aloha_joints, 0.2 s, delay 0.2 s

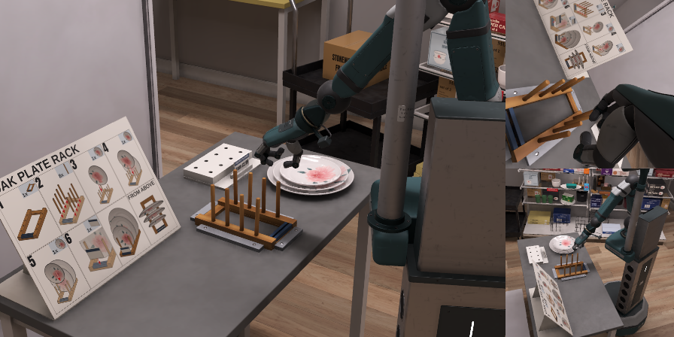R joints -72 5 138 -5 -20, 194 419 157, 23 4 -97, 4 100 5, 12, tips 17 28 106, 17 66 108, 7 44 74. Torso joints 599. Base. Camera -1357 308 939, 89 10 -45, 11 -99 0
[-1.254, 0.087, 2.404, -0.082, -0.343, 0.12, 0.017, 0.028, 0.106, 0.017, 0.066, 0.108, 0.007, 0.044, 0.074, 0.599, 0.000, 0.000, 0.000]

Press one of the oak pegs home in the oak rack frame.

[-1.259, 0.086, 2.406, -0.083, -0.340, 0.12, 0.017, 0.027, 0.106, 0.018, 0.066, 0.108, 0.007, 0.044, 0.074, 0.599, -0.027, 0.000, 0.000]
